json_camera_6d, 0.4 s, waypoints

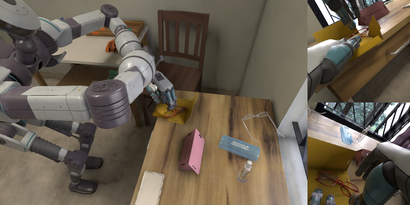R 66 4 990, 16 84 53, 53 38 -76, 49, tips 21 23 153, 30 92 155, 6 92 154. L 15 7 1165, 16 88 45, -72 -21 66, 35, tips 73 -128 91, 37 -178 119, 6 -189 126. Base. Camera 1548, -10 -69 -71
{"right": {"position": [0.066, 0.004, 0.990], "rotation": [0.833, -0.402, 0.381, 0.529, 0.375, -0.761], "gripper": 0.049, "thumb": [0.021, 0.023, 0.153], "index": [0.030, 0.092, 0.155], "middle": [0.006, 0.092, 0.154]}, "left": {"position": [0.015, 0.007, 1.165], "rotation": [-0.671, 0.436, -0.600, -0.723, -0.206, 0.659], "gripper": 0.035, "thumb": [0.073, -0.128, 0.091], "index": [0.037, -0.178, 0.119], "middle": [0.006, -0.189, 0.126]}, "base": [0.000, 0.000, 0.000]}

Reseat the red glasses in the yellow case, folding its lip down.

{"right": {"position": [0.071, 0.012, 0.993], "rotation": [0.832, -0.402, 0.383, 0.531, 0.375, -0.760], "gripper": 0.048, "thumb": [0.021, 0.024, 0.154], "index": [0.029, 0.093, 0.155], "middle": [0.006, 0.092, 0.154]}, "left": {"position": [0.012, 0.014, 1.173], "rotation": [-0.659, 0.432, -0.616, -0.743, -0.249, 0.621], "gripper": 0.020, "thumb": [0.072, -0.128, 0.091], "index": [0.037, -0.177, 0.119], "middle": [0.003, -0.170, 0.143]}, "base": [0.000, 0.000, 0.000]}
